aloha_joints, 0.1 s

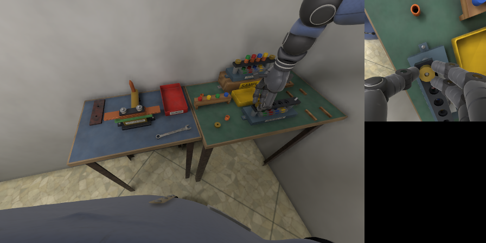R joints 122 41 -118 123 -73 17 165, 636 -205 107, 0 -1 -100, 100 8 0, 20, tips 0 -22 176, 15 20 178, -15 21 178. Torso joints 549. Base. Camera 127 14 556, 57 16 -80, 27 -96 -1
[2.138, 0.708, -2.060, 2.150, -1.269, 0.294, 2.872, 0.13, 0.000, -0.022, 0.176, 0.015, 0.020, 0.178, -0.015, 0.021, 0.178, 0.549, 0.000, 0.000, 0.000]

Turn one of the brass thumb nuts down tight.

[2.156, 0.702, -2.083, 2.151, -1.251, 0.299, 2.601, 0.16, 0.000, -0.025, 0.176, 0.015, 0.023, 0.178, -0.015, 0.024, 0.178, 0.547, 0.000, 0.000, 0.000]
